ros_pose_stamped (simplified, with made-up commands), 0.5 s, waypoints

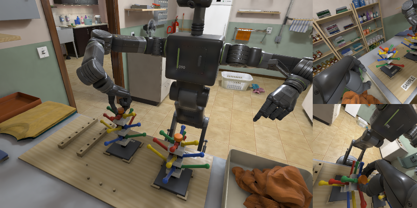R 444 -201 248, 1 -1 -100, -91 41 -1, 23, tips 14 28 124, 24 66 125, 7 67 125, -9 40 61, -21 40 55. L 362 326 312, 14 -39 -91, -93 26 -26, 18, tips 15 -24 124, 16 -70 125, 6 -44 74, -10 -40 66, -22 -39 60. Base. Camera 959 189 644, -80 -34 -50, -40 92 2
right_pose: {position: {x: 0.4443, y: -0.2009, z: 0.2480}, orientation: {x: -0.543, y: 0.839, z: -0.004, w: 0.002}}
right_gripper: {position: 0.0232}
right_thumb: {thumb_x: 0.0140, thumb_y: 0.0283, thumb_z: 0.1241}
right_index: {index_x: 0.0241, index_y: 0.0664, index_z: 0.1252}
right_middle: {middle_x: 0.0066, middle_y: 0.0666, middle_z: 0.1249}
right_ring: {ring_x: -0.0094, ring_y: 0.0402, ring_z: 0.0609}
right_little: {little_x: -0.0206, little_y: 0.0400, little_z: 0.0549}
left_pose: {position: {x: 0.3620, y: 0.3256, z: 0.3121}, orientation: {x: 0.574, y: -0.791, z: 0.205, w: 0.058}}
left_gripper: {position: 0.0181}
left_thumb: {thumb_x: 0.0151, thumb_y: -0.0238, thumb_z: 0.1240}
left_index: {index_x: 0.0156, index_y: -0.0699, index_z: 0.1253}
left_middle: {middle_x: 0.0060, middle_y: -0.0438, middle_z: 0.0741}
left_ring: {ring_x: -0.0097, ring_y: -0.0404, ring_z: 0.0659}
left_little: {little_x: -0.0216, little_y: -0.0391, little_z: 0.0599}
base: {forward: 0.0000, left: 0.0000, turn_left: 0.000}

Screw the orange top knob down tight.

right_pose: {position: {x: 0.4434, y: -0.2019, z: 0.2476}, orientation: {x: 0.004, y: 1.000, z: -0.001, w: 0.004}}
right_gripper: {position: 0.0097}
right_thumb: {thumb_x: 0.0159, thumb_y: 0.0317, thumb_z: 0.1234}
right_index: {index_x: 0.0232, index_y: 0.0643, index_z: 0.1244}
right_middle: {middle_x: 0.0059, middle_y: 0.0648, middle_z: 0.1245}
right_ring: {ring_x: -0.0095, ring_y: 0.0412, ring_z: 0.0570}
right_little: {little_x: -0.0210, little_y: 0.0410, little_z: 0.0516}
left_pose: {position: {x: 0.3611, y: 0.3251, z: 0.3128}, orientation: {x: 0.574, y: -0.791, z: 0.205, w: 0.057}}
left_gripper: {position: 0.0176}
left_thumb: {thumb_x: 0.0151, thumb_y: -0.0239, thumb_z: 0.1240}
left_index: {index_x: 0.0155, index_y: -0.0695, index_z: 0.1252}
left_middle: {middle_x: 0.0059, middle_y: -0.0439, middle_z: 0.0743}
left_ring: {ring_x: -0.0097, ring_y: -0.0405, ring_z: 0.0659}
left_little: {little_x: -0.0211, little_y: -0.0391, little_z: 0.0593}
